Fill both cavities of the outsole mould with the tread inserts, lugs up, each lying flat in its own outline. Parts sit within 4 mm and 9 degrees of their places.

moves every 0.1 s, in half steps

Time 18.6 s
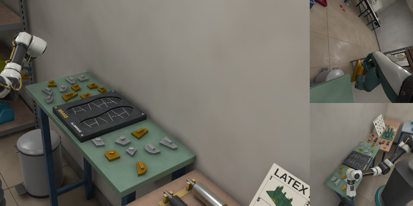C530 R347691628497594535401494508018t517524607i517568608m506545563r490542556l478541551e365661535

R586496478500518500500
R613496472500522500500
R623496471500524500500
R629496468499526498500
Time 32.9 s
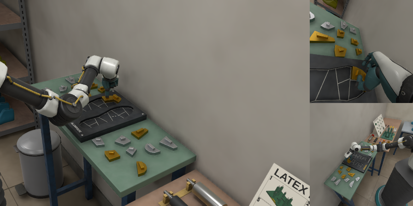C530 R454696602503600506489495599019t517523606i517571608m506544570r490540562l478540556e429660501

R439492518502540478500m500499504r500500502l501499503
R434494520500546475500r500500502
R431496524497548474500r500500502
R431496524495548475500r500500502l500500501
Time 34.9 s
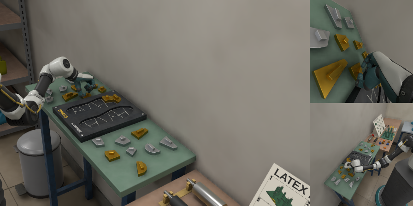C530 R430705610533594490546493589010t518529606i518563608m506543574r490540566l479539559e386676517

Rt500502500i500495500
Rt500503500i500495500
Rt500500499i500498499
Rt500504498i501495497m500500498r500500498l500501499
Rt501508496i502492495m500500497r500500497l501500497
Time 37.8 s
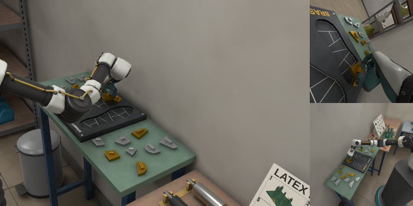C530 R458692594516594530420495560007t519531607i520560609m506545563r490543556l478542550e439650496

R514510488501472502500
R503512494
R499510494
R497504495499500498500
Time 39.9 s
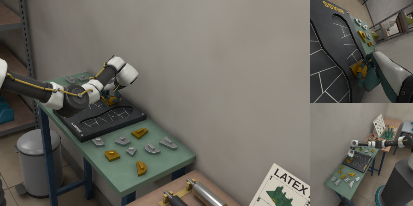C530 R462700593511594532411495546007t519531607i520560609m506545563r490543556l478542550e435651503

R502498499
R499496498
R498498496
hold
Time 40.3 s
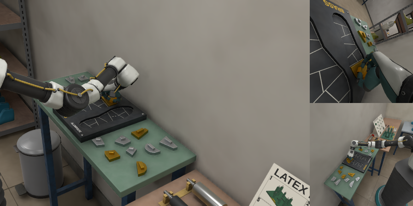C530 R462701593511594532411495546007t519531607i520560609m506545563r490543556l478542550e435651504

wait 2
R497496499t500505497i500494497
Rt500499500i500499500
R497492499t500498500i500502500
R499490498t500495501i500504500
R499482498t499494500i499507499m500499503r500499502l500499501
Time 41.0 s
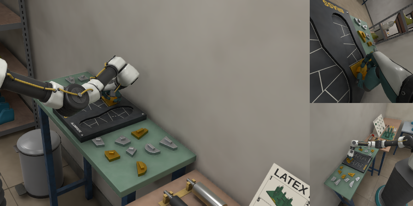C530 R462700593511594532411495546012t519527608i519564609m506545563r490543556l478542550e435650504

R496478497500502500500t499497499m500499506r500496504l501498505
R487474501500508500500t499500499i499503499r500499505l500499504
R471478505496518502500i499500499m500500506r500499503l501499506
R443482513495532503500i499499500m500500506r500501504
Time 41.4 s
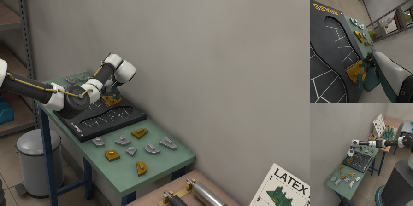C530 R460696594513594530414495551015t518526607i518568608m506544569r490541561l478540555e437651501

R418488522492544507500l501499503
R397494529493554508500r500500503l500500502
R389496534492562511500r500500502l500500501
R382496535492566511500m500500501l500500501
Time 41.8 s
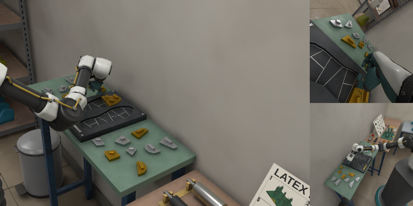C530 R440696600516597519441494581015t518526607i517567608m506544574r490541564l478540559e430661496

R385496536493568513500r500499501
R383496537496568514500r500499501
R385496536498568513500r500499501
R384496534498568513500
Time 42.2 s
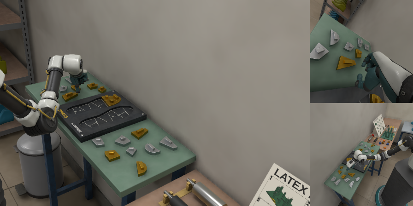C530 R417695607513599509484493598014t518526607i517567608m506544574r490540566l478539559e406675505

R386498533500568512500
R385498531501568513500
R387500530502566512500
R395504528503560510500
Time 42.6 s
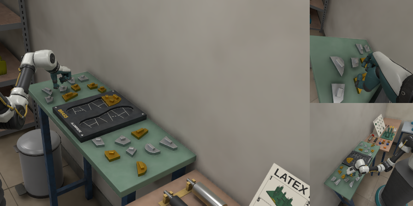C530 R395696613507600505529493595014t518526607i517567608m506544574r490540566l478539559e375679514

R404512525504554507500
R429516516503540505500
R453518510503526505500
R480516504501514502500
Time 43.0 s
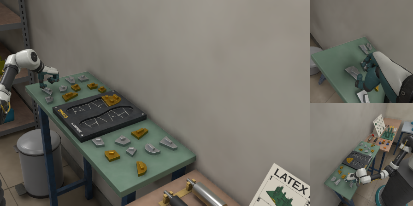C530 R382699617504600505551493586014t518526607i517567608m506544574r490540566l478539559e358675517

R492512502
R497506499
hold
hold
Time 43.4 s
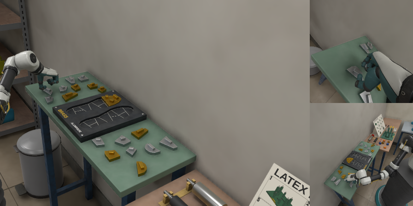C530 R381701617504600505553493584014t518526607i517567608m506544574r490540566l478539559e357675517

hold
R499498498
hold
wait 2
R498502496t500505500i501495500
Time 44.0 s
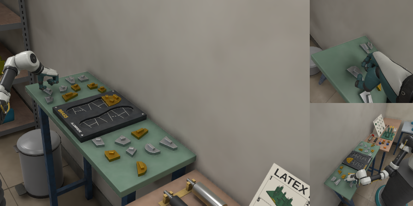C530 R382701617504600505553493584014t518526607i517567608m506544574r490540566l478539559e357675517

R497510499
R497518499i500495500
R497518499t500502500i500495500
R498512496t500502500i500495500
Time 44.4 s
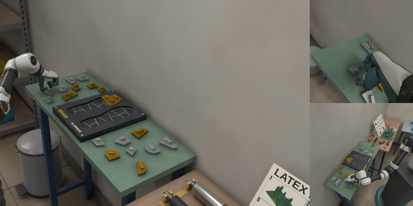C530 R381704617504600505553493584007t518531607i518562608m506544574r490540566l478539559e357676517

Rt500497500i501494500
Ri501494500
Rt500501499i500499499
Rt500505498i500498497m500500498r500501499l500500499
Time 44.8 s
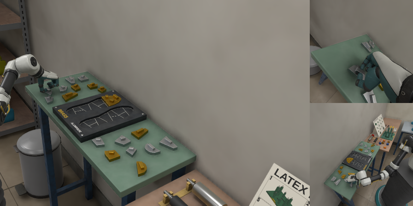C530 R381706617504600505553493584006t518529607i519555609m506544574r490540566l478539559e357676516

Rt501508497i501497496m500500497r500500497l501500497
Rt500506498i501495497m500500497
Rt500505498i501493497m500500497r500500497l501501497
Rm500500497r500500497
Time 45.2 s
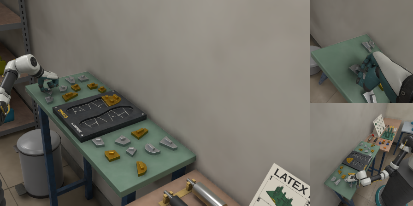C530 R381706617504600505553493584003t518533606i519557608m506544571r490540563l479540557e357676516

R499492498m500500497r500500497l500500498
R499482498m500500497r500500497l500500498
R499466498
R497452499t500505497m500500497r500501497l500501498
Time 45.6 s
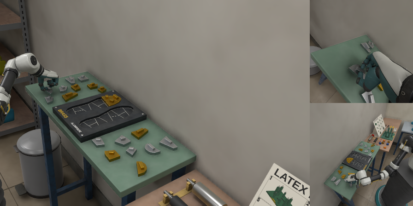C530 R382704617504600505553493584002t518533607i518557608m506544567r490540559l479540554e357676517

R504450495
R518458490501502502500m500500497l500501498
R544470480500504500500r499501499
R572482469500508500500
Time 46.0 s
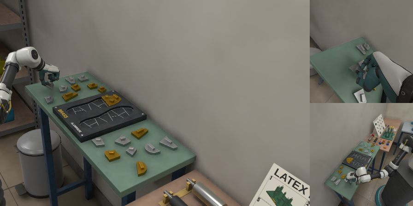C530 R384696616503600506554493584002t518533607i518557608m507544564r490541557l478541552e360675518

R597488460500510500500
R615490455500512500500m500501499r500502499
R620488452500512500500
R622486451500512500500
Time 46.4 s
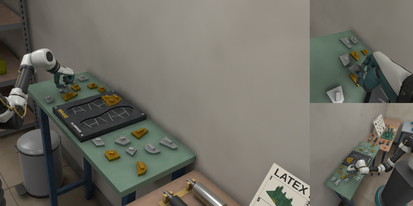C530 R407694608504600505560493579003t518533607i518557608m506545563r490543556l478542551e376679513

R623484451500512500500
R623486451500512500500
R623488451500514500500
R622492451500514500500
